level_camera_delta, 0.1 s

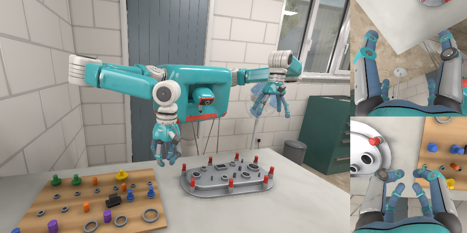R -20 278 472, 0 100 1, -91 0 42, 26, tips 0 -20 123, 20 0 123, 0 20 123, -20 0 123. L 417 161 705, 0 100 0, -86 0 -50, 126, tips 0 73 123, 73 0 123, 0 -73 123, -73 0 123. Base. Camera 1253, 1 27 96, 100 -4 0

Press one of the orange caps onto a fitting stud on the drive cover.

R449501483500500500499t500500500i500500499m500500500r500500500 L500500500500500500500 B500500500
